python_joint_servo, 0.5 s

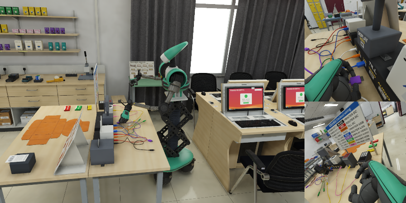R joints -16 51 25 107 118 -66 5, 398 -292 215, -13 90 -41, 99 14 0, 8, tips 17 30 106, 18 64 108, 7 43 74, -10 40 66, -22 39 59. L joints 24 15 -21 85 -25 -86 119, 577 297 23, 51 2 -86, 2 -100 0, 7, tips 16 -32 107, 18 -63 109, 7 -45 63, -10 -43 55, -22 -41 51. Torso joints 298. Base. Camera 561 2158 934, -14 -93 -35, -99 14 3
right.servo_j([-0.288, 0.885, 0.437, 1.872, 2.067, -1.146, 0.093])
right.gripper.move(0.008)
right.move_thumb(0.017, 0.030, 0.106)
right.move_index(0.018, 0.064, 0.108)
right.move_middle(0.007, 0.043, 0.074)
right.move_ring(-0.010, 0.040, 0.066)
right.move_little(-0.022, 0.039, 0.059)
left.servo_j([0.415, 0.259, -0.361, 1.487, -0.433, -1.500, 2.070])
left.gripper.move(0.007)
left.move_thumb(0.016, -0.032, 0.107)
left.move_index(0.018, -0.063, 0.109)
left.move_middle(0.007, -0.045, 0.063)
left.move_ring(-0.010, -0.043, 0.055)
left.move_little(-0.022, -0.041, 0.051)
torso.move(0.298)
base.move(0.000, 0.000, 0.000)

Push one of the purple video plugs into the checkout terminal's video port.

right.servo_j([-0.286, 0.885, 0.434, 1.869, 2.067, -1.146, 0.093])
right.gripper.move(0.009)
right.move_ring(-0.010, 0.040, 0.065)
right.move_little(-0.021, 0.039, 0.059)
left.servo_j([0.461, 0.249, -0.385, 1.419, -0.445, -1.493, 2.117])
left.gripper.move(0.000)
left.move_thumb(0.021, -0.060, 0.088)
left.move_index(0.024, -0.034, 0.087)
left.move_middle(0.007, -0.045, 0.062)
left.move_little(-0.021, -0.041, 0.051)
